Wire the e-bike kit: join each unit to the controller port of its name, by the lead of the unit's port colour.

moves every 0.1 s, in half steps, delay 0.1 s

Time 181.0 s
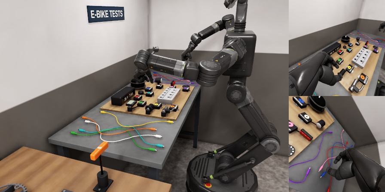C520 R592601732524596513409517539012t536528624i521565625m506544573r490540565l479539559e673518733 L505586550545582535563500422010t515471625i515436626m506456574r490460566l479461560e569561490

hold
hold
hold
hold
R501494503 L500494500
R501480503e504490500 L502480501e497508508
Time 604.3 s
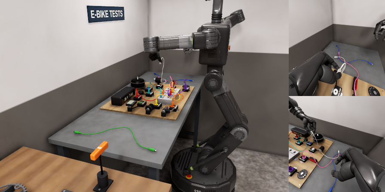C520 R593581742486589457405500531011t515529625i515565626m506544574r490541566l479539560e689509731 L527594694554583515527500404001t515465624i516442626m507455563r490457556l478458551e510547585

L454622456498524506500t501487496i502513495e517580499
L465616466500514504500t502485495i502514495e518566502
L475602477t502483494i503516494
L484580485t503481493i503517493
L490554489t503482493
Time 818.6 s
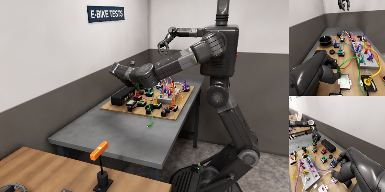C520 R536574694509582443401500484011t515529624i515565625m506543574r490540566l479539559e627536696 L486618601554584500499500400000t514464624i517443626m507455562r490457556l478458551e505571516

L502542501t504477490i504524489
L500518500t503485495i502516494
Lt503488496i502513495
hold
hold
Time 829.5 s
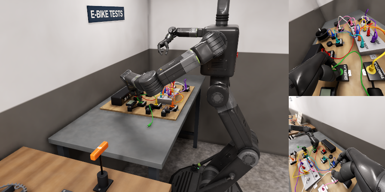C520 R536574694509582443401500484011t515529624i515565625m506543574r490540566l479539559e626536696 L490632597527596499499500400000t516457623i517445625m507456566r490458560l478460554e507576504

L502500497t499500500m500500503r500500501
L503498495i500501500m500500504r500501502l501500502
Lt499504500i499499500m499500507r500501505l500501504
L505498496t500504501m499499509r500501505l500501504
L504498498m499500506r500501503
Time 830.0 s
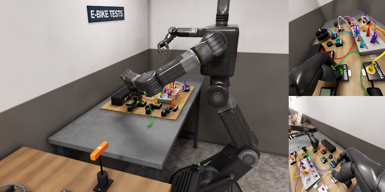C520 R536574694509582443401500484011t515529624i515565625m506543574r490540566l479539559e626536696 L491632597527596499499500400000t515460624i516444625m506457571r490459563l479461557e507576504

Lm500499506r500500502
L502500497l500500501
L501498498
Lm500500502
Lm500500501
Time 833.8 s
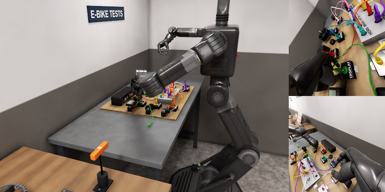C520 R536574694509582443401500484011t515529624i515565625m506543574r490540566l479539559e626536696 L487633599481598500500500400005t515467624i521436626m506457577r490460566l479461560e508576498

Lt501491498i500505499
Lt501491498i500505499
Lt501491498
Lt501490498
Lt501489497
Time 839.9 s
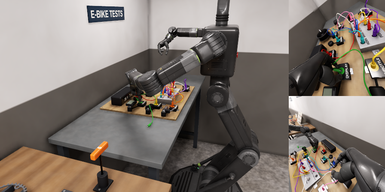C520 R537574694509582443401500484013t515528624i515566625m506543574r490540566l479539559e627536696 L490632597511599500500501400010t515471624i515435625m506456574r490460565l479461559e507575500

Li499500500r500500501
hold
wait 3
L498498499499504497500
L494500501499508494500
L491500503500512493500
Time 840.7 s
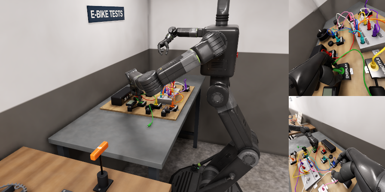C520 R537574694509582443401500484013t515528624i515566625m506543574r490540566l479539559e627536696 L490632597512599500498500400010t515471624i515435625m506456574r490460566l479461559e507575501

L491500503500514493500m499500501
L492500505500516493500
L492500505498516492500
L493500503498512492500
L493498503499510494500
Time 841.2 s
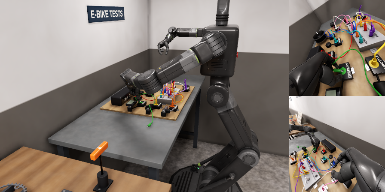C520 R537574694509582443401500484013t515528624i515566625m506543574r490540566l479539559e627536696 L487633599518598497486500401010t515471624i515435625m506457575r490460566l479461559e506575508

L497498501500506496500
hold
Lm501500499
hold
hold
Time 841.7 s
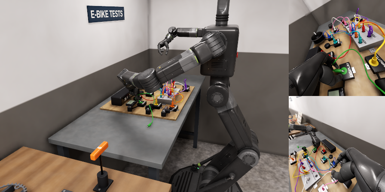C520 R537574694509582443401500484013t515528624i515566625m506543574r490540566l479539559e627536696 L487633599521598497482500402010t515471624i515435625m506456574r490460566l479461559e506575510

hold
hold
L504492498t500496500i501505500
L507486497
L508482495i501505500
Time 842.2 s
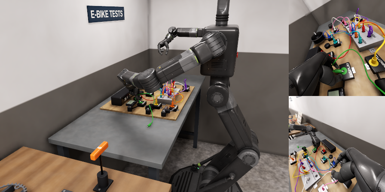C520 R537574694509582443401500484013t515528624i515566625m506543574r490540566l479539559e627536696 L487632599521598497483500402006t516468624i516439626m507457574r490460566l479461559e506574510

L506482494t499497500i500505500
Lt499497500i500505500
L502492497t499497500i500505500
Lt500496500i501506500
Lt500496500i501506499
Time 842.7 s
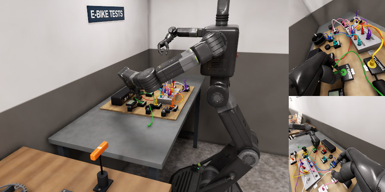C520 R537574694509582443401500484013t515528624i515566625m506543574r490540566l479539559e627536696 L488630599521598496483500402000t515465624i516445626m507457574r490460566l479461559e506574508

Lt500496500i501506498
L501496498t500496500i501505498
L501490498t500496500i500503499
L501484498t500495500i500502500
L500486496t500494500
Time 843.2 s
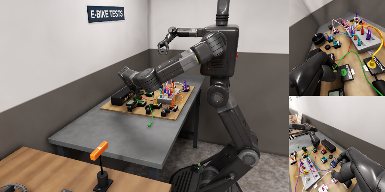C520 R537574694509582443401500484013t515528624i515566625m506543574r490540566l479539559e627536696 L488629599521598496483500402000t515461625i517449625m507457574r490460566l479461559e505573508

Lt501493500i501504499
Lt501493499
L501498498t501492497i501507498r500500499
Lt502484494i503516494m500500497r500500498l501499498
Lt503477491i504523490r500500497
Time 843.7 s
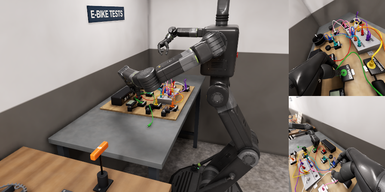C520 R537574694509582443401500484013t515528624i515566625m506543574r490540566l479539559e627536696 L488628598521598496483500402000t515458626i517448626m507456574r490460566l479461559e505573508

Lt503476491i502523489m500500497r500500497l501500497
Lt502476491m500500497r500500497l500500497
Lm500500497r500500497
Lm500500497r500500497l500500498
Lm500500497r500500497l501499498
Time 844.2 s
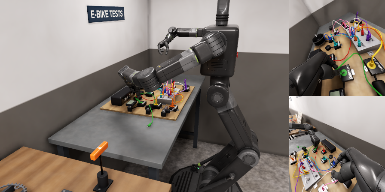C520 R537574694509582443401500484013t515528624i515566625m506543574r490540566l479539559e627536696 L488628599521598496483500402000t511457625i517450625m507456569r490460561l479461555e505573508

Lm500500497l501499498
L501496498m500500497r500499498l500499498
L501482498501500503500m500500497r500499498l500499498
L502462497500500504500m500499498
L502438497500500507500m500499498r499499499l500499499
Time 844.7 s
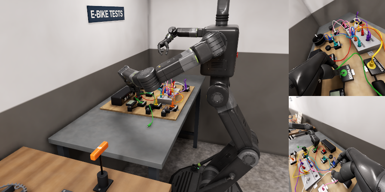C520 R537574694509582443401500484013t515528624i515566625m506543574r490540566l479539559e627536696 L488625599519598496483500402000t511457625i517450625m507456564r490459557l479459552e505572507

L503422495502500508500e483460482
L503410495502500508500r500499499
L504408493502500508500r500498499
L500410488502500508500
L493412481502496508500
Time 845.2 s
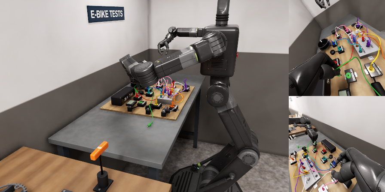C520 R537574694509582443401500484013t515528624i515566625m506543574r490540566l479539559e627536696 L488607598513599497483500402000t511457625i517450625m507455563r490458556l478458551e501562502

R500496496 L481422464502492508500
L470438447502486508500
L461458432500482507500
L455476426500480504500e507480441
L452488424500480504500e512482437
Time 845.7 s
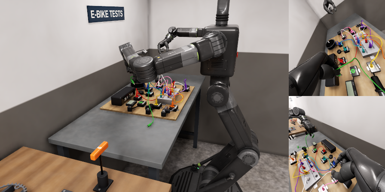C520 R536574694509582443401500484013t515528624i515566625m506543574r490540566l479539559e627536696 L482592587506600499493500400000t511457625i517450625m507455563r490457556l478458551e501556491

L452492424500480504500
L452494424500480504500
L452494424500480504500
L450496423500480504500
R502498497 L453498422500480504500
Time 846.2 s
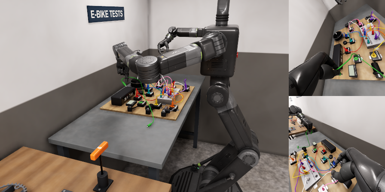C520 R536574694509582443401499484013t515528624i515566625m506543574r490540566l479539559e627536696 L469591569503600500510500400000t511457625i517450625m507455563r490457556l478458551e505553477

L451502421501480503500
L453506422501482503500
L452508424499482502500
L453510425499482502500
L453514422499482502500e518492469
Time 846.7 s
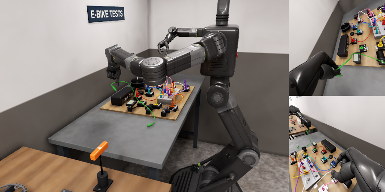C520 R537574694509582443401500484013t515528624i515566625m506543574r490540566l479539559e627536696 L457592551501600500525500403000t511457625i517450625m507455563r490457556l478458551e510553468

L456518424499484502500e518494471
L454520423499484502500e514496478
L456522424500484500500e515500481
L456524424500484500500
L456524424499484502500
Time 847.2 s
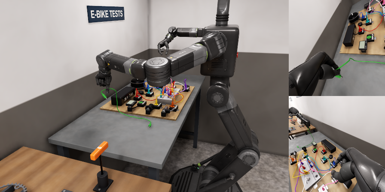C520 R537574694509582443401500484013t515528624i515566625m506543574r490540566l479539559e627536696 L446597533500600500539499408000t511457625i517450625m507455563r490457556l478458551e514552462

L457522427499484502500
L458524425500484500500
L465518437502488501500
L474514452500490500500
L486506474
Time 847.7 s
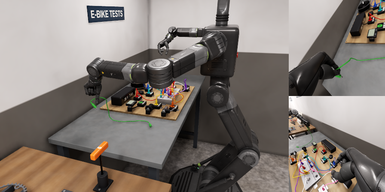C520 R536574693509582443401500484013t515528624i515566625m506543574r490540566l479539559e627536696 L436603516500600500549500413000t511457625i517450625m507455563r490457556l478458551e515553461

L495500490499498502500
hold
hold
hold
hold
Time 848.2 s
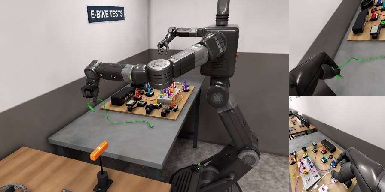C520 R537574694509582443401500484013t515528624i515566625m506543574r490540566l479539559e627536696 L434604514500600499551500414000t511457625i517450625m507455563r490457556l478458551e515553461

hold
hold
hold
L502498501
hold
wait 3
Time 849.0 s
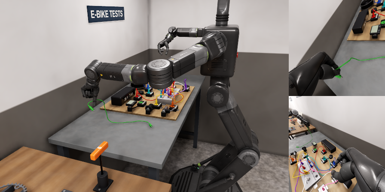C520 R536574694509582443401500484013t515528624i515566625m506543574r490540566l479539559e627536696 L434604515500600499551500414000t511457625i517450625m507455563r490457556l478458551e515553461

L498508499495500508500
L491522499490500520500
L485534497483500530500
L482540498479500536500
L482544498478500538500
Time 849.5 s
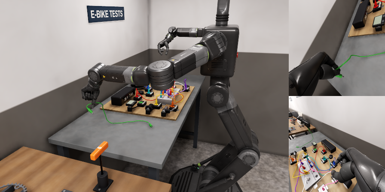C520 R537574694509582443401500484013t515528624i515566625m506543574r490540566l479539559e627536696 L431609514483598489551500414000t511457625i517450625m507455563r490457556l478458551e516555460

L481544500478500538500
L479546499478500538500
L481546500478500538500
L481554500478500538500
L481560500478500538500
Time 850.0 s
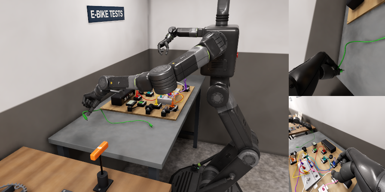C520 R537574694509582443401500484013t515528624i515566625m506543574r490540566l479539559e627536696 L424621514454584472551500414000t511457625i517451625m507455563r490457556l478458551e518560460

L484568502480500535500
L490570501483500530500
L496562500486500522500
L498548499490500515500
L500524500
